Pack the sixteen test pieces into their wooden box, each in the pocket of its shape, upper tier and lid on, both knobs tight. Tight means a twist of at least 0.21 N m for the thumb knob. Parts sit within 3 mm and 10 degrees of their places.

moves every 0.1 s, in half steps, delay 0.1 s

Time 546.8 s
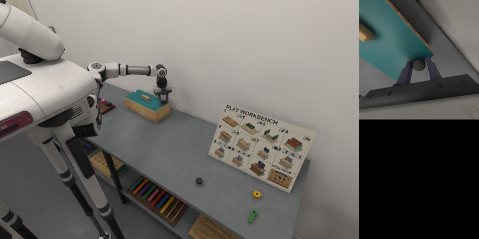C538 R469682532501600501585499553037e386608496

R500500500498452500500
R500500500500478500500
hold
hold
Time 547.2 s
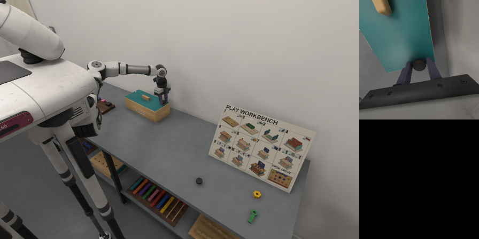C538 R469682532501600501564499577037e386607496

R500500500500500500485
hold
hold
hold
hold
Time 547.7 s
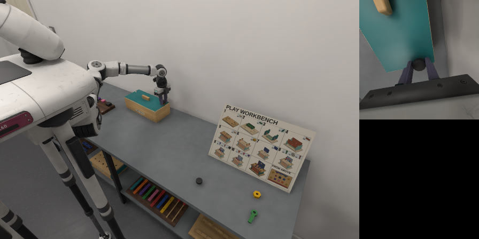C538 R469682532501600501564499577030e386607496

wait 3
R500500500500536500490
R500500500500576500500
R500500500500596500500
R500500500500604500500
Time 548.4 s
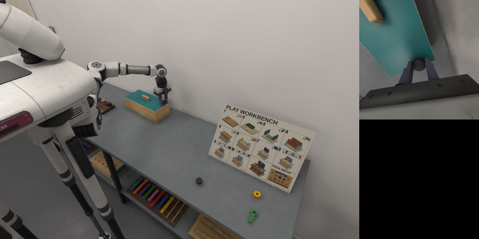C538 R469682532501600501582499557030e386609497

R500500498502610500500
R500500498502612500500
R500500498500610500500
R500500498500610500500
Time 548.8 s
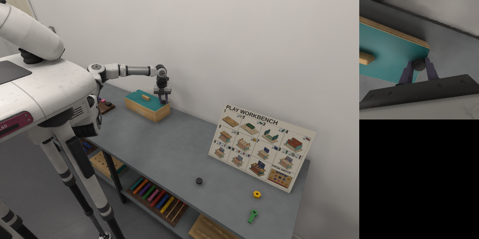C538 R469682532501600501598499480030e385612497

R500500500500610500500
R500500500500610500500
R500500500500610500500
R500500500502612500500
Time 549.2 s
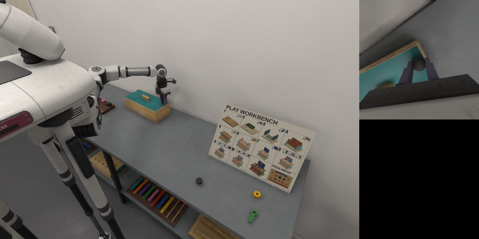C538 R469682532501600500552500414030e385615498

R500500500502612500500
R500500500502610500500
R500500500502610500500
R500500500502610499500
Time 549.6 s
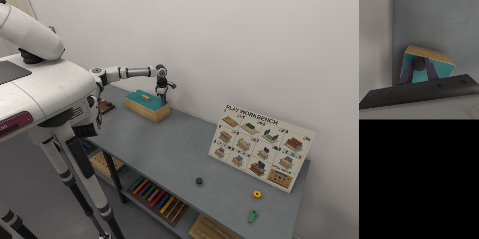C538 R469682532500600500471500404030e385618498

R500500500502610499500
R500500500502610499500
R502500500502610499500
R502500500500610498500
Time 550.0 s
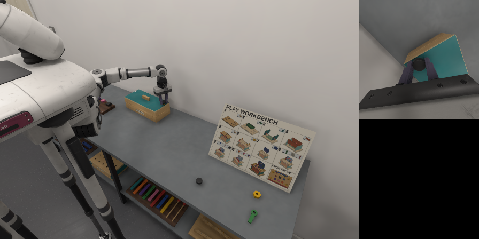C538 R469682532500600500410500456030e385620498

R502500500500612498500
R502500500500612498500
R502500500500610498500
R502500500500604498500
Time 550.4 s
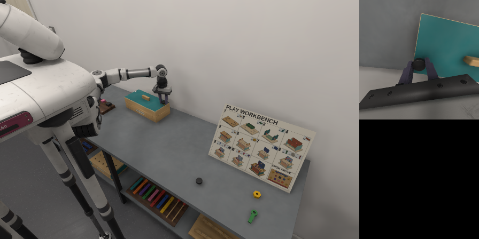C538 R469682532500600500407500537030e384622499

R502500500500580498500
R502500500500550498515
R502500500500524498507
hold
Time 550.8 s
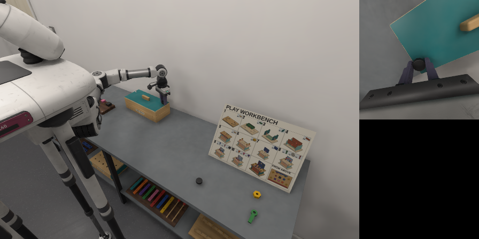C538 R468682532500600501446499584030e384623499

hold
hold
hold
R500500500498494500500
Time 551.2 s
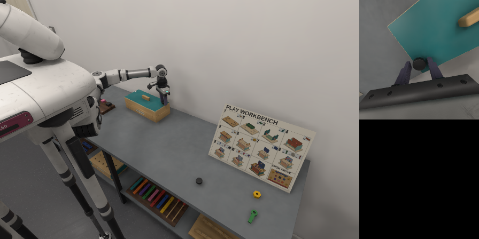C538 R469682532500600501447499585037e384623499

R500500500498464500500
R500500500500428500500
R500500500500406500500
R500500500500394500500
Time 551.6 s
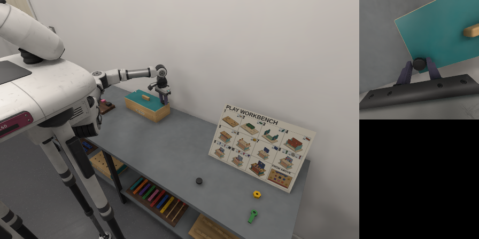C538 R469682532501600500426500567037e384622499

R500500500500390500500e500500500
R500500500500390500500
R500500500498390500500
R500500500498390500500
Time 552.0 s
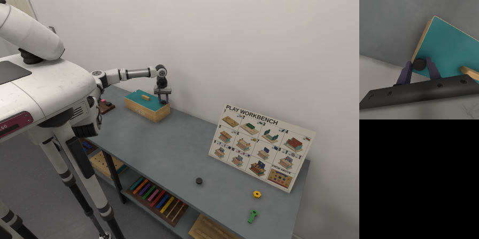C538 R469683532500600501400501493037e384622498

R500500500500390500500
R500500500500390500500
R500500500500390500500
R500500500500390500500
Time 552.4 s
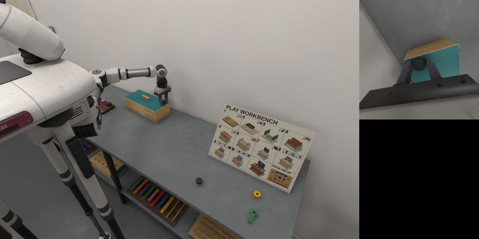C538 R469683532501600501438501422037e384620498

R500500500500390500500
R500500500498390500500
R500500500498390500500
R500500500500390500500
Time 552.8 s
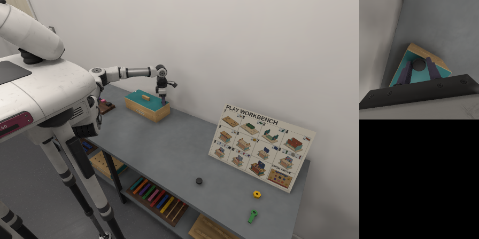C538 R469683532501600500516500401037e385617498

R500498500500390500500
R500498500500390500500
R498500500500390500500
R500502500500390500500
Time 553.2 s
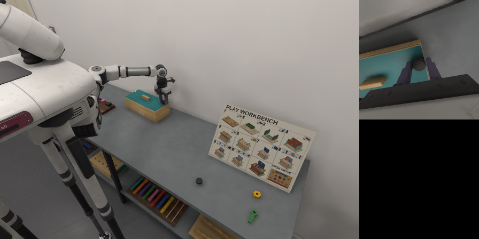C538 R469682532501600500583500445037e385614498

R500500502500390500500
R500500500500390500500
R500500500498390500500e502490499
R498500500498394500500
